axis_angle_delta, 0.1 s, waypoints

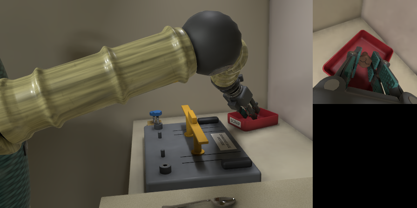R 975 172 8, 65 28 -71, 40 -92 0, 27. Base. Camera 306 -788 380, 29 92 -27, 95 -32 -8

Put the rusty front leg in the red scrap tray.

position: 0.0 0.0 -0.2; rotation: -0.25 0.08 0.96 0.8; gripper: 0.0
base: 0.0 0.0 0.0
